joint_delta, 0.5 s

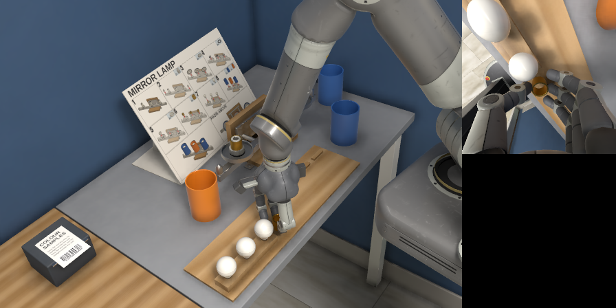R joints -54 29 -24 134 23 24 26, 389 194 54, 3 -2 -100, 90 -44 3, 28, tips 0 -25 175, 30 22 177, 0 26 178, -30 21 177. Torso joints 815. Base. Camera -240 796 948, 62 -48 -62, -66 -74 -9

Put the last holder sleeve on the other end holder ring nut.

R521446435494426572451485t500504499i500500500m500492498r500500500 B500500500
